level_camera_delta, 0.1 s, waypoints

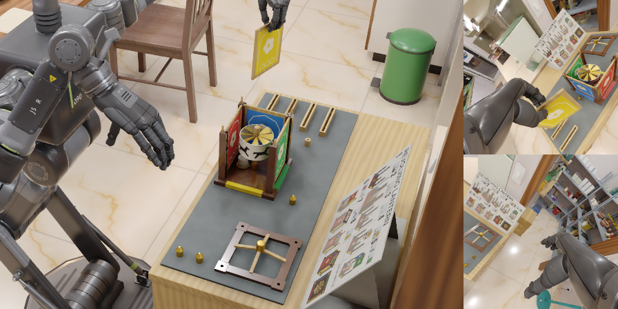R -143 752 912, 0 100 0, 94 0 -35, 96, tips 15 -12 123, 21 106 124, 4 106 125, -13 107 122, -28 104 102. L 142 906 1665, 2 100 0, -71 1 70, 1, tips 15 -36 124, 24 -53 125, 6 -51 126, -10 -42 57, -22 -41 52. Base. Camera 2119, 2 64 77, 100 -3 0

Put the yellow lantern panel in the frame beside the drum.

R500500501500500500500 L487488442500528499499t501493498i500502499m499504498r500501501l500500500 B500500500
